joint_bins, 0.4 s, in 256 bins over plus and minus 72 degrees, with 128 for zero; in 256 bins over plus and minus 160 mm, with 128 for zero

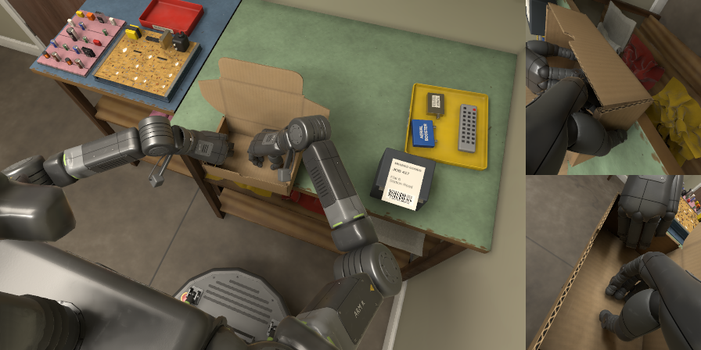R joints 46 20 -48 83 71 -75 -49, 463 -26 797, 1 0 -100, 1 100 0, 21, tips 15 28 123, 21 63 124, 4 66 124, -13 68 122, -28 70 109. L joints 37 39 -53 113 41 -63 -42, 452 113 805, 52 21 -83, -7 98 20, 4, tips 17 -36 125, 22 -56 126, 5 -54 121, -12 -58 121, -20 -33 74. Torso joints 289. Base. Camera 88 -228 1621, 37 22 -90, 36 -93 -7

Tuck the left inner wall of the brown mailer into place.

135 130 131 139 131 118 139 58 128 126 128 128 130 128 128 129 128 128 128 128 128 128 128 132 127 128 125 132 126 125 0 128 128 128 128 128 128 128 128 128 128 128 128 128 128 128 128 128 128 128
